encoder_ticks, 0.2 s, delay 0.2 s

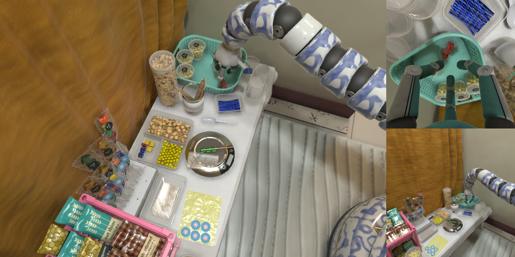R joints -39 25 21 7 11 -33 -51, 940 -64 367, 15 1 -99, 60 79 10, 30, tips 0 -23 147, 20 11 147, -20 11 147. Torso joints 16. Camera 570 470 1185, 32 -32 -89, -74 -67 -3
1607,2333,2285,2130,2170,1675,1467,30,0,-23,147,20,11,147,-20,11,147,16

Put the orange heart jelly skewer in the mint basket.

1485,2275,2406,2179,2430,1678,1529,39,0,-28,147,24,14,147,-24,14,147,16
